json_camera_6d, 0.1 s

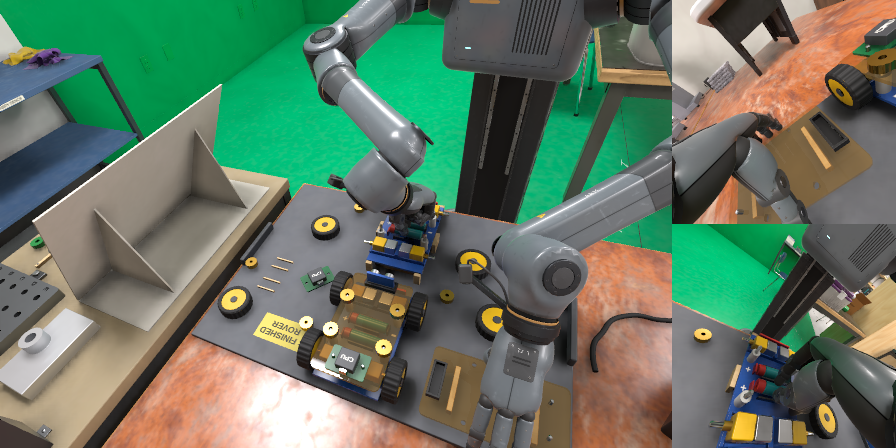R 141 4 730, 14 69 71, 68 -59 44, 0, tips 17 37 124, 24 57 125, 6 43 75, -13 40 66. L 220 258 529, 12 71 70, 41 -67 62, 96, tips 17 26 116, 30 -117 117, 6 -118 118, -19 -118 114. Camera 595, -12 -71 -69
{"right": {"position": [0.141, 0.004, 0.730], "rotation": [-0.720, -0.423, 0.551, 0.680, -0.590, 0.435], "gripper": 0.000, "thumb": [0.017, 0.037, 0.124], "index": [0.024, 0.057, 0.125], "middle": [0.006, 0.043, 0.075], "ring": [-0.013, 0.040, 0.066]}, "left": {"position": [0.220, 0.258, 0.529], "rotation": [-0.906, -0.209, 0.367, 0.406, -0.675, 0.616], "gripper": 0.096, "thumb": [0.017, 0.026, 0.116], "index": [0.030, -0.117, 0.117], "middle": [0.006, -0.118, 0.118], "ring": [-0.019, -0.118, 0.114]}}

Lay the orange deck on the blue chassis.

{"right": {"position": [0.143, 0.011, 0.738], "rotation": [-0.720, -0.423, 0.550, 0.679, -0.593, 0.433], "gripper": 0.000, "thumb": [0.017, 0.042, 0.123], "index": [0.024, 0.052, 0.124], "middle": [0.006, 0.044, 0.074], "ring": [-0.013, 0.040, 0.066]}, "left": {"position": [0.220, 0.259, 0.529], "rotation": [-0.906, -0.210, 0.367, 0.406, -0.674, 0.617], "gripper": 0.096, "thumb": [0.017, 0.026, 0.116], "index": [0.030, -0.114, 0.118], "middle": [0.006, -0.117, 0.118], "ring": [-0.020, -0.118, 0.114]}}
